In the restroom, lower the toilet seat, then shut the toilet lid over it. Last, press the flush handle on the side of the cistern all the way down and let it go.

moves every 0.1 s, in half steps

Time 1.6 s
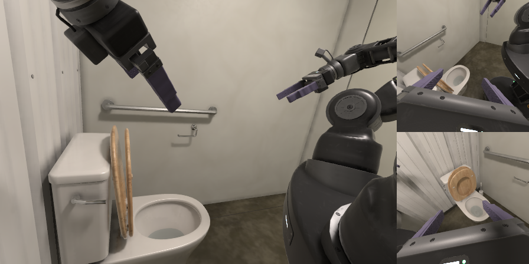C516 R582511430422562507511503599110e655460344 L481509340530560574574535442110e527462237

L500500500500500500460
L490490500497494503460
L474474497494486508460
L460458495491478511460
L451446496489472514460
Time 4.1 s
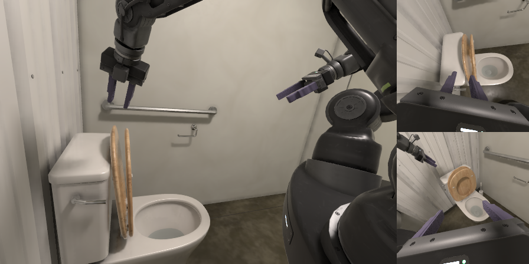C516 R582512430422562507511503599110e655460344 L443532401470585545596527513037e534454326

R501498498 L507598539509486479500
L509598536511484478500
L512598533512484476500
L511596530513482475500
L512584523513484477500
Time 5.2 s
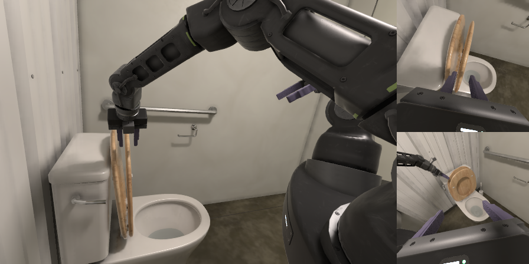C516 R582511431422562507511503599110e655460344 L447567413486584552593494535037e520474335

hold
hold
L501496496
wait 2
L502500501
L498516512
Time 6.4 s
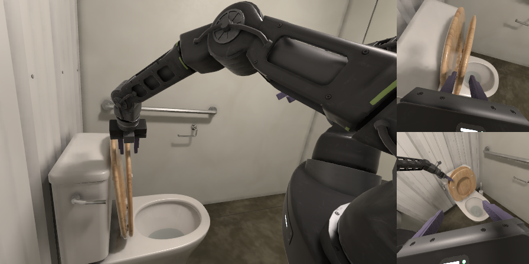C516 R582511431422562507511503599110e655460344 L445578420486584552594494535037e517485340

L512516517501500506500
L527504514503498513500
L550498521506500518500
L566500524506500524500
L568504525505500525500
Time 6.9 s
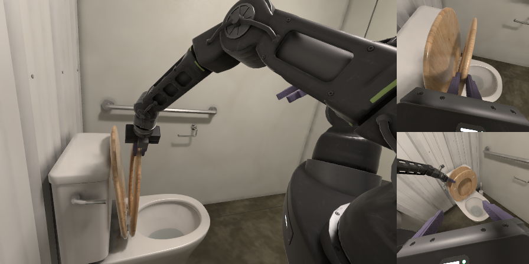C516 R582511431422562507511503599110e655460344 L455581426474580555593506535018e523479341

L563506524505502522500
L563512521506502521500
L566516524506502524500
L571518527507504526500
L580524532507508526500
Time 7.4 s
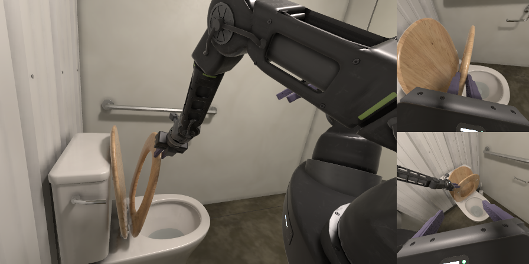C516 R582511431422562507511503599110e655460345 L473585433457569559590527534018e515479334

L587530536508512525504e507542532
L589536537509516523500e520546542
L589544537506520524508e524552543
L586550537505522522500
L583556535502524520508
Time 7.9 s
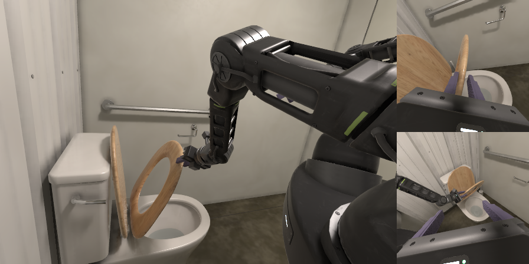C516 R582511431422562507511503599110e655460344 L496595443452554570585547523027e520492345

L581562531499526520500
L577566530499528520505
L572572529498528519500
L566576526495528519505
L561578524492530519500e551566524
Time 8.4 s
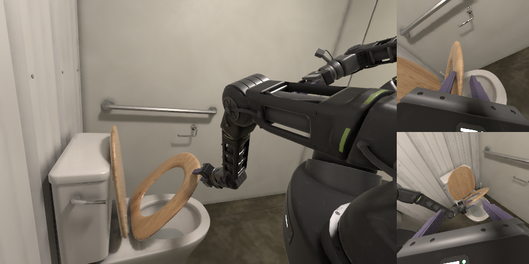C516 R582511431422562507511503599110e655460344 L517615452461547579578563501042e530512354

L556578523489530520504e548566517
L550576521486526517500e542566509
L544574516486524514505e539562503
L538550495488520511500e524530502
L533518470491516508504e506490505
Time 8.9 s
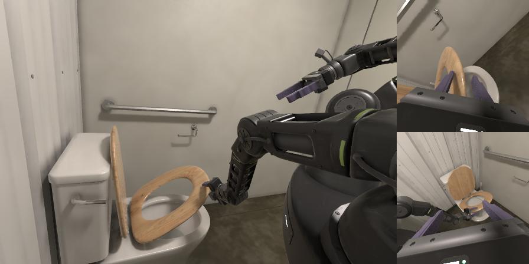C516 R582512431422562507511503599110e655460344 L530633457473551582565572477051e542527357

L524490452495508506500
L519474446
L512474461
hold
hold
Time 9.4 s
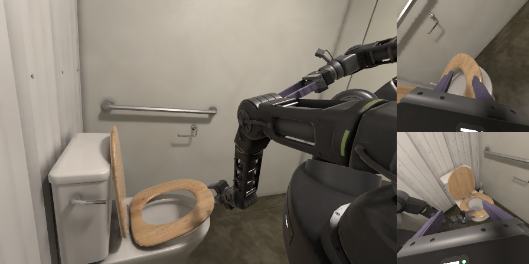C516 R582511431422562507511503599110e655460344 L536630446475553581561574471055e540518357

L498500499
hold
hold
hold
L497500500
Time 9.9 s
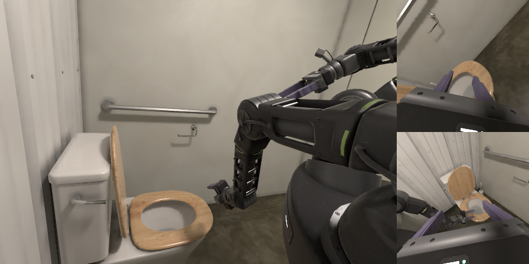C516 R582511431422562507511503599110e655460344 L535630446475553581562573471055e540518357

hold
hold
L501498498500502500500
hold
L493492496500498497500
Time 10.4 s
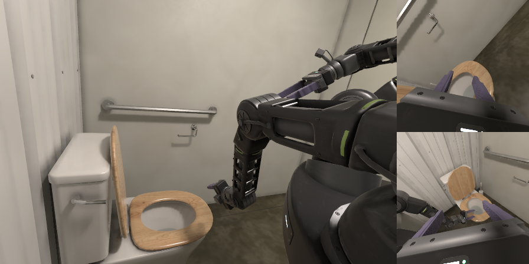C516 R582511431422562507511503599110e655460344 L535630447476553581561573471055e539518357

L473474488501492493500
L454456480500486487500
L435442475498482483500
L428434471498478480497
L425430469499478479500e453424466
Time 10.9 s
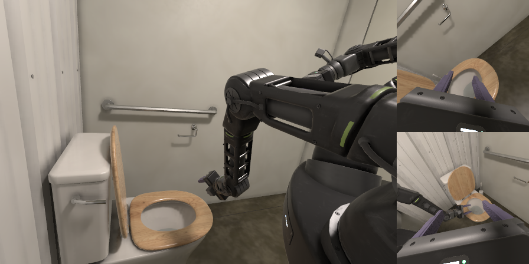C516 R582511431422562507511503599110e655460344 L524620442472556578572566478055e528504352

L425428469499478479500
L425428469497476479500
L423430468497476479500
L423428468499478479500
L425428469499478479500
